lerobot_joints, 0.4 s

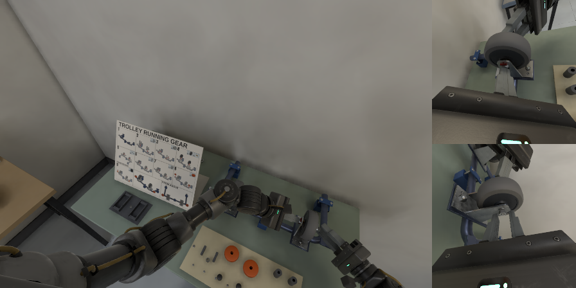R joints 12 57 -83 91 47 22 -31, 424 -305 137, 78 62 -9, 15 -4 99, 23. L joints 27 -8 -43 67 -49 -27 155, 450 -215 136, 7 -82 -56, -83 26 -49, 0. Torso joints 926. Base. Camera 129 13 816, 68 10 -73, 15 -99 0
{"right_j1.pos": 11.8, "right_j2.pos": 56.9, "right_j3.pos": -82.8, "right_j4.pos": 90.7, "right_j5.pos": 46.5, "right_j6.pos": 21.9, "right_j7.pos": -31.4, "right_grip.pos": 21, "left_j1.pos": 26.9, "left_j2.pos": -8.3, "left_j3.pos": -42.7, "left_j4.pos": 66.9, "left_j5.pos": -48.8, "left_j6.pos": -27.0, "left_j7.pos": 155.4, "left_grip.pos": 0, "t1.pos": 926.0, "forward.pos": 0.0, "left.pos": 0.0, "turn_left.pos": 0.0}

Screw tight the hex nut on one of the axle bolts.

{"right_j1.pos": 8.2, "right_j2.pos": 49.3, "right_j3.pos": -79.8, "right_j4.pos": 78.4, "right_j5.pos": 58.2, "right_j6.pos": 33.7, "right_j7.pos": -39.4, "right_grip.pos": 21, "left_j1.pos": 26.9, "left_j2.pos": -8.5, "left_j3.pos": -42.8, "left_j4.pos": 66.6, "left_j5.pos": -48.7, "left_j6.pos": -26.8, "left_j7.pos": 155.2, "left_grip.pos": 0, "t1.pos": 926.2, "forward.pos": 0.0, "left.pos": -0.1, "turn_left.pos": 0.0}
